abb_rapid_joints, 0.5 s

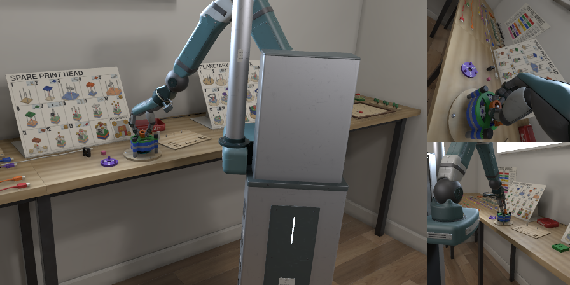R joints -70 23 125 -11 -18, 230 485 89, 21 5 -98, 10 99 7, 16, tips 16 32 123, 23 62 125, 6 64 124. Torso joints 610. Base. Camera -1191 221 558, 94 1 -33, 2 -100 4
MoveAbsJ [-70.2,23.2,125.4,-10.9,-17.6], vmax, fine, tool0;
g_MoveTo 15.6;
Set_thumb [15.9,32.3,123.3];
Set_index [23.1,62.1,124.6];
Set_middle [6.4,63.6,123.8];
Set_torso [609.6];
Set_base [0.0,0.0,0.0];

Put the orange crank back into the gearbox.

MoveAbsJ [-69.8,23.7,125.1,-11.0,-17.0], vmax, fine, tool0;
g_MoveTo 0.6;
Set_thumb [15.8,47.0,118.4];
Set_index [23.4,60.5,124.6];
Set_middle [5.6,54.3,120.9];
Set_base [0.1,0.0,0.0];
